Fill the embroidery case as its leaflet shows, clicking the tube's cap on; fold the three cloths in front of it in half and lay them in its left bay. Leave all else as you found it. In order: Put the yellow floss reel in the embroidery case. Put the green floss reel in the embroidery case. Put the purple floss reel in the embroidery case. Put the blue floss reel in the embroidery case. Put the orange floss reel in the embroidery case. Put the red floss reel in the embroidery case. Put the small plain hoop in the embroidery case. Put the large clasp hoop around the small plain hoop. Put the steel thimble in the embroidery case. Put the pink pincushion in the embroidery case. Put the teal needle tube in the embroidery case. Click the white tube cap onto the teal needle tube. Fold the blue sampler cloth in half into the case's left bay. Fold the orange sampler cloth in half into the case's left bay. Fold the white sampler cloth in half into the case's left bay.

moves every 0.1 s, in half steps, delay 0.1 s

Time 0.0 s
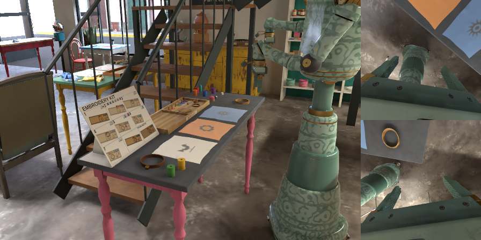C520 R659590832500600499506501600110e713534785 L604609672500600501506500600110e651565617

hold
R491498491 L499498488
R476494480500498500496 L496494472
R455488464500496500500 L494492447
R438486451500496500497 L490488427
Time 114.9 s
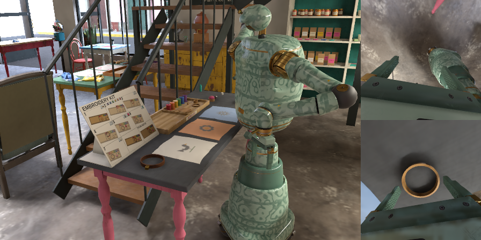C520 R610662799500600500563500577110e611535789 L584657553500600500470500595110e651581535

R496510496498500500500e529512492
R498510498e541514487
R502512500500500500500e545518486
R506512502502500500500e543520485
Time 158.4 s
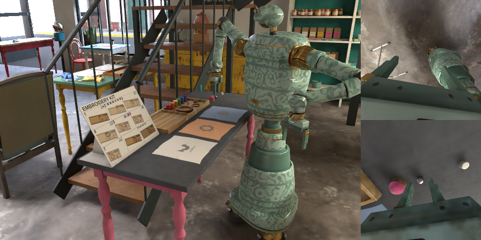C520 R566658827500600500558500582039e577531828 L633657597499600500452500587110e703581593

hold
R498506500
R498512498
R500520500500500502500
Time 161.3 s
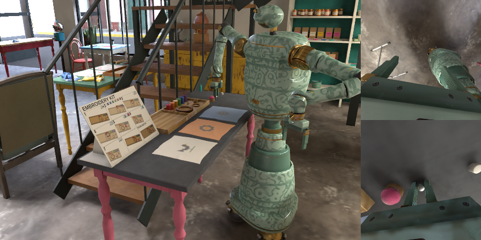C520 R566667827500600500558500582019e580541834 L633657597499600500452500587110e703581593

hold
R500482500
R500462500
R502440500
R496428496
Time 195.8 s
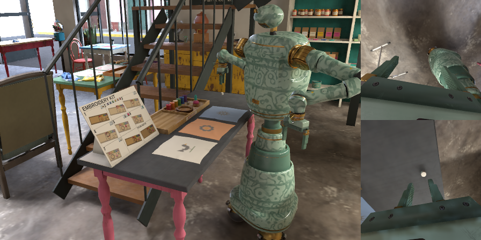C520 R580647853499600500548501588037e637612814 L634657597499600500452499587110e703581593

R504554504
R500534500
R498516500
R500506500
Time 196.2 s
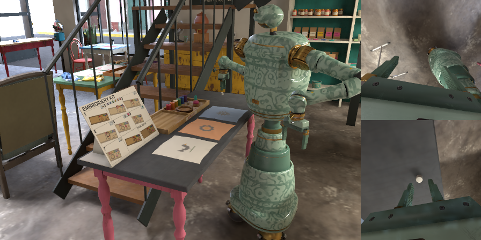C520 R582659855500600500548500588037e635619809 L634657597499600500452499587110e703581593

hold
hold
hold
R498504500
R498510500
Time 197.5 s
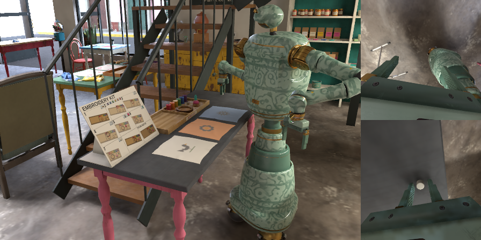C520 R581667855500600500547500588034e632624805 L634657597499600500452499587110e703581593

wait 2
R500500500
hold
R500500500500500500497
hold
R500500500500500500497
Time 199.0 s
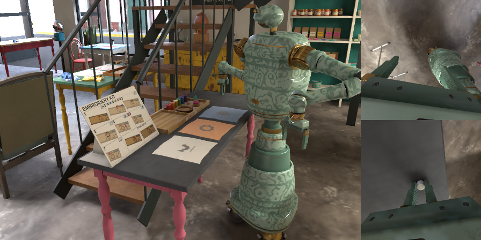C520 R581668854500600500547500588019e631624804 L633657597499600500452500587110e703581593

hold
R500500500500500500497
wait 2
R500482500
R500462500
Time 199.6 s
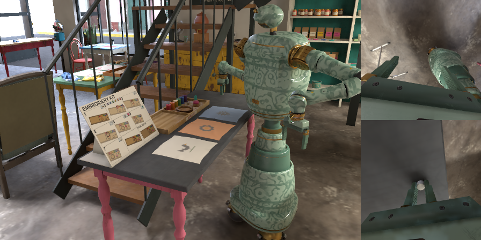C520 R581667854500600500547500588019e631624804 L633657597499600500452500587110e703581593

R498440498
R493430491e521458536
R478436476
R463450461
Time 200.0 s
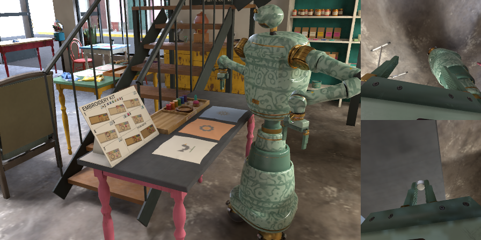C520 R580655853500600501548500588019e635618810 L634657597499600500452500587110e703581593

R454466448
R450474444e494474528
R450476444e486478527
R448476444e477474532
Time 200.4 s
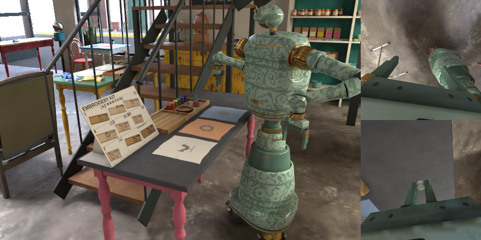C520 R571648843500600501548499588019e636610816 L634657597500600500452500587110e703581593

R448478444e475472534
R448480444e469472536
R448480442e463474535
R448480442e455476535
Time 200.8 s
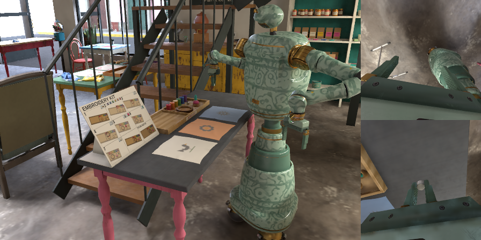C520 R560643831500600501548499588019e631604823 L633657597499600500452500587110e703581593

R446484442
R446486442
R448488442
R448490442e434486521
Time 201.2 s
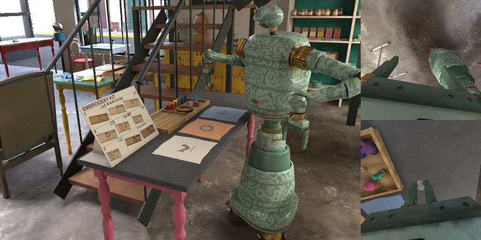C520 R549640819500600501548499588019e620599831 L633657597500600500452500587110e703581593

R446494442
R446496442
R446498442
R446498442e425486506
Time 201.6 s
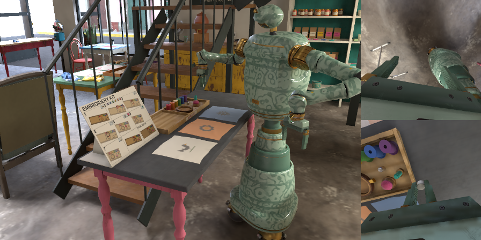C520 R539639808501600501548499588019e605595835 L633657597500600500452500587110e703581593

R446500442e422486500
R450502444
R465512461
R480522478
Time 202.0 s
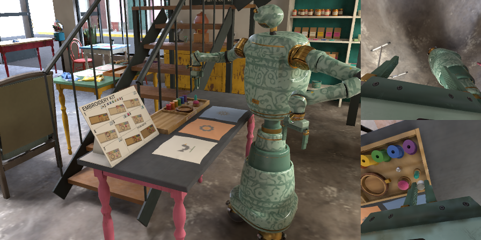C520 R528639794501600501548499588019e588590835 L633657597500600500452500587110e703580593

R493520491
R498512498
hold
hold
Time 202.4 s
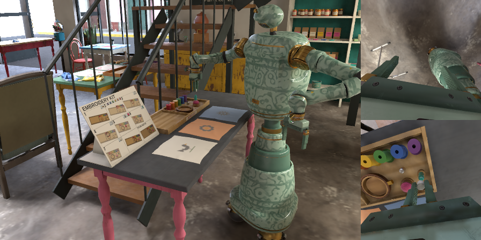C520 R526643792500600500548499588019e584590834 L633657597499600500452500587110e703580593

hold
R502504502
R502510502
R500516502
R500518500
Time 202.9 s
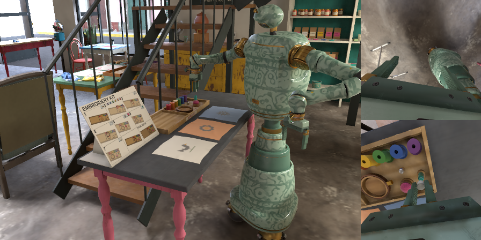C520 R526644793500600500548500588019e585591834 L633657597499600500452500587110e703580593

R500518500
R502518502
R502516502
R502512500
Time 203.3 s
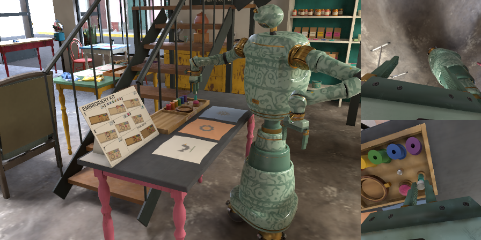C520 R526648793500600500547500588019e585593834 L633657597499600500452500587110e703580593

R500506500
hold
hold
hold
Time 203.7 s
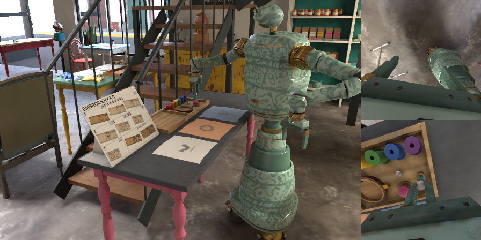C520 R526650793500600500548500588018e585593833 L633657597499600500452500587110e703580593

R500500500500500500493
hold
R500502502
R500502500500500500504
R500502500
R500502500
R500504500
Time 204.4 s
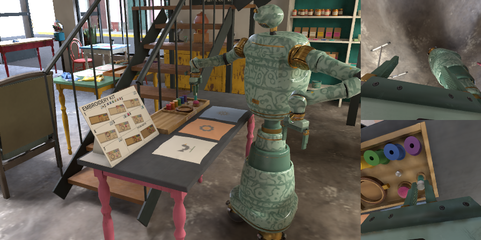C520 R526650793500600500548500588018e585594833 L633657597499600500452500587110e703580593

R500504500
hold
R500502500
R500502500e504512496
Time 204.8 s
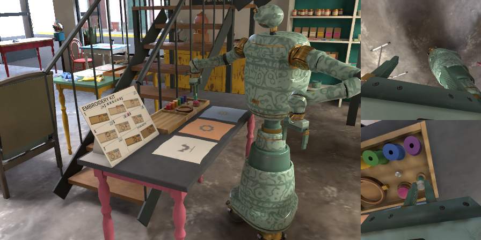C520 R526651793500600500548500588018e585594833 L633657597499600500452500587110e703580593

R500504500e506514496
Re504508498
R502504500
hold
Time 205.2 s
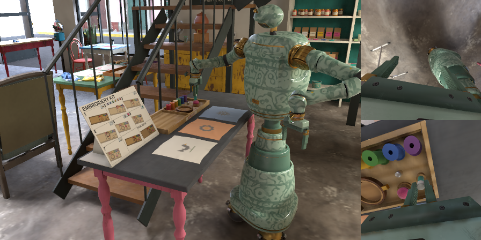C520 R526651793500600500548500588018e586596833 L633657597499600500452500587110e703581593

R500500500
hold
hold
hold
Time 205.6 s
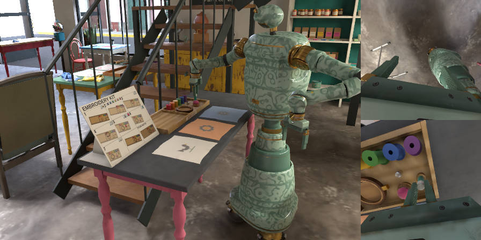C520 R526651793500600500548500588018e586596833 L633657597499600500452500587110e703581593

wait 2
R502500502500500500490
hold
R500502500
hold
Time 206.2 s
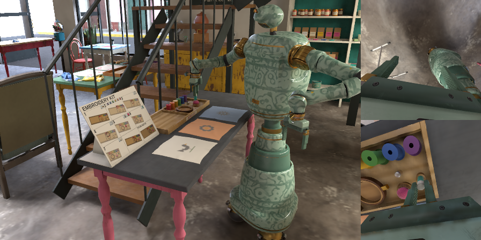C520 R526651793500600500548500588018e586596833 L633657597499600500452500587110e703581593

R500504500
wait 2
R500506500
hold
R502508502
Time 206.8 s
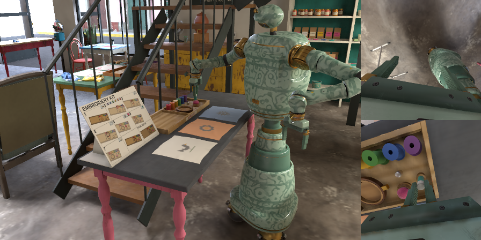C520 R526651793500600500548500588018e586596833 L634658597499600500452499587110e703581593

hold
R500510502
hold
R502512500
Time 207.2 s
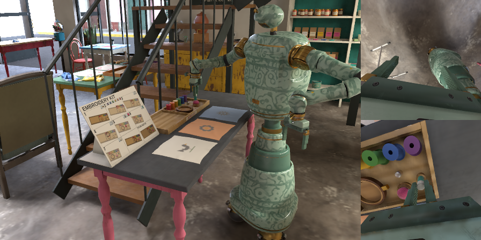C520 R526652793500600500548500588018e586596833 L634658597499600500452499587110e703580593

hold
R502514502
hold
hold
R500516502
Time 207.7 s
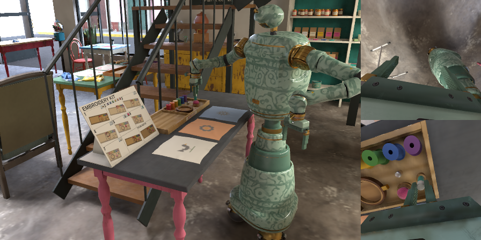C520 R526652793500600500547500588018e586596833 L634658597499600500452499587110e703580593

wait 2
R502514502
R502516502
hold
R502518502
R502518502
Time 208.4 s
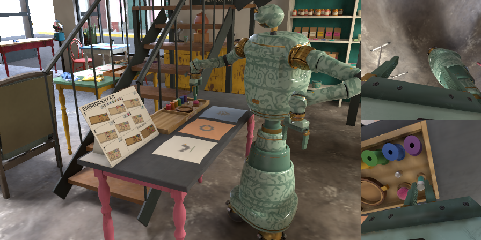C520 R526652793500600500547500588018e586596833 L634658597499600500452499587110e703581593

R502518502
R502518502
hold
hold
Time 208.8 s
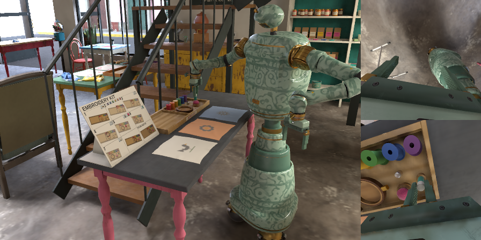C520 R526653793500600500547500588019e586596832 L634658597499600500452499587110e703581593

hold
R502516502
R502518502
hold
R502518502
R502518502
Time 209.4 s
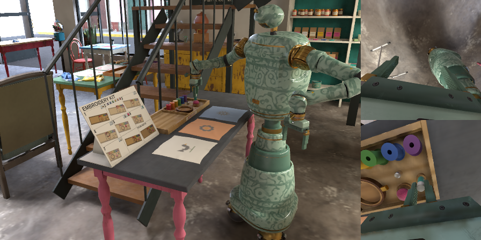C520 R526653793500600500548500588018e586596832 L634658597499600500452499587110e703581593

hold
R502518502
R502520502
hold
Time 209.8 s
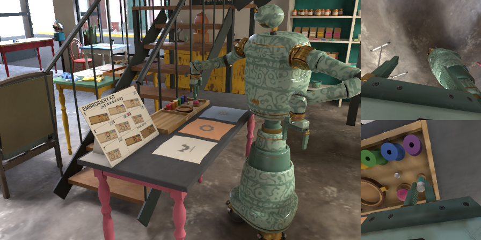C520 R526653793500600500548500588019e586597832 L634658597499600500452499587110e703581593

hold
hold
R502508502
R502504502500500500511
R500502502
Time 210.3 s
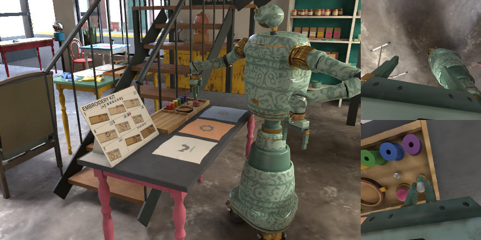C520 R526654793500600500548500588018e586597832 L634658597499600500452499587110e703581593

hold
hold
R500496500
R500486500
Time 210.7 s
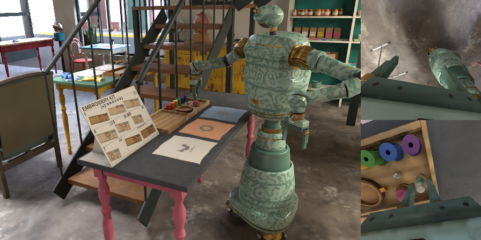C520 R526654793500600500548500588029e587597832 L633657597499600500452499587110e703581593

R500476500
R500468500
R502468498500500498497
R502476498
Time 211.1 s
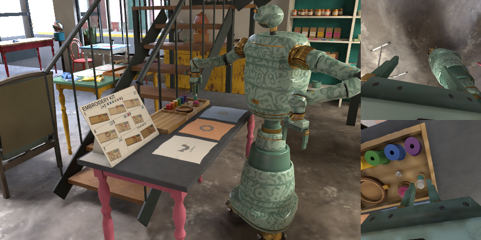C520 R526649793500600500548500588029e586595833 L633657597499600500452500587110e703581593

R500486500
hold
hold
hold
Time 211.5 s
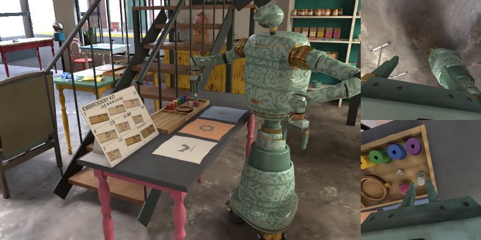C520 R526646793500600501548499588026e585592834 L633657597499600500452500587110e703581593

R500500500500500500474
hold
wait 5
R500502500
R500506500
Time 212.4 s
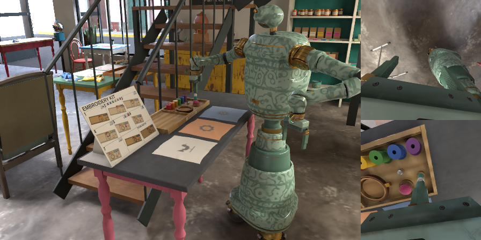C520 R526646793500600501548499588000e585592834 L633657597499600500452500587110e703581593

R500506500
R502506502
R502504502
R500504500
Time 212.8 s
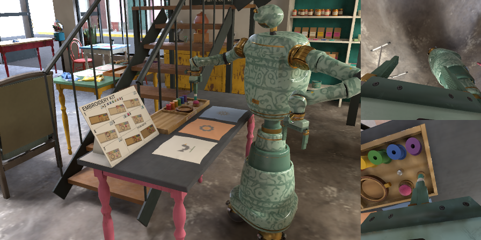C520 R526647793500600500548499588000e585593834 L633657597499600500452500587110e703581593

R500504500
R500504500
R500506500
R500508500
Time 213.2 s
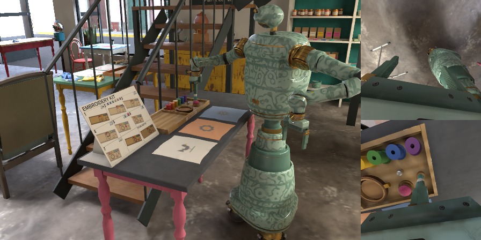C520 R526648793500600501548499588000e585593834 L634657597499600500452499587110e703581593

R500510500
R500512500
R502514500498500500500
R502516502
R502518502
hold
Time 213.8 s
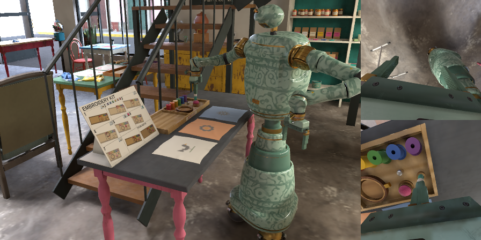C520 R526648793499600500547500588000e586593834 L634658597499600500452499587110e703580593

R500520500
R500520500
hold
R500522500e506518494
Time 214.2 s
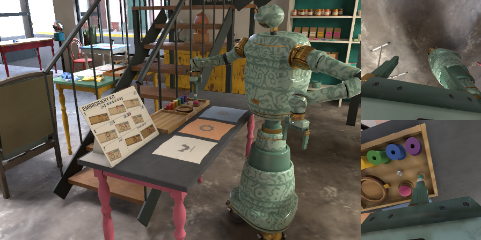C520 R526648793499600500547500588000e585593833 L634658597499600500452499587110e703580593

R500524502
hold
R498502502
hold
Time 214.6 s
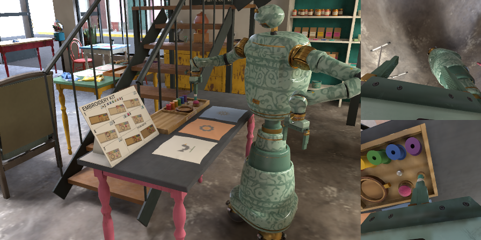C520 R526648793499600500547500588000e586594833 L634658597499600500452499587110e703581593

R498502500
hold
hold
hold
